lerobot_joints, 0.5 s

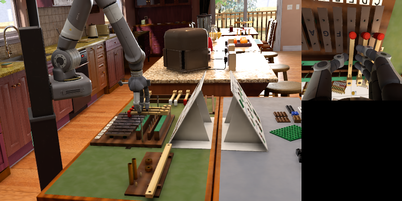R joints 37 20 8 137 -2 26 -96, 386 -161 102, 5 6 -100, 56 83 7, 19, tips 0 -22 176, 30 21 179, 0 20 179, -30 21 178. Torso joints 788. Base. Camera -164 -1785 627, 34 90 -27, 93 -37 -6
{"j1.pos": 36.5, "j2.pos": 19.9, "j3.pos": 7.6, "j4.pos": 137.1, "j5.pos": -2.5, "j6.pos": 25.9, "j7.pos": -95.5, "grip.pos": 13, "thumb_x.pos": 0.0, "thumb_y.pos": -22.3, "thumb_z.pos": 176.0, "index_x.pos": 30.3, "index_y.pos": 20.5, "index_z.pos": 178.6, "middle_x.pos": 0.0, "middle_y.pos": 20.2, "middle_z.pos": 178.6, "ring_x.pos": -30.3, "ring_y.pos": 20.7, "ring_z.pos": 178.1, "t1.pos": 787.6, "forward.pos": 0.0, "left.pos": 0.0, "turn_left.pos": 0.0}

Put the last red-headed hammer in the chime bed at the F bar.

{"j1.pos": 30.8, "j2.pos": 11.3, "j3.pos": 12.0, "j4.pos": 133.2, "j5.pos": -8.8, "j6.pos": 40.4, "j7.pos": -98.4, "grip.pos": 13, "thumb_x.pos": 0.0, "thumb_y.pos": -22.4, "thumb_z.pos": 175.9, "index_x.pos": 30.3, "index_y.pos": 19.6, "index_z.pos": 177.8, "middle_x.pos": 0.0, "middle_y.pos": 20.4, "middle_z.pos": 177.8, "ring_x.pos": -30.3, "ring_y.pos": 19.7, "ring_z.pos": 178.1, "t1.pos": 787.5, "forward.pos": 0.0, "left.pos": 0.0, "turn_left.pos": 0.0}
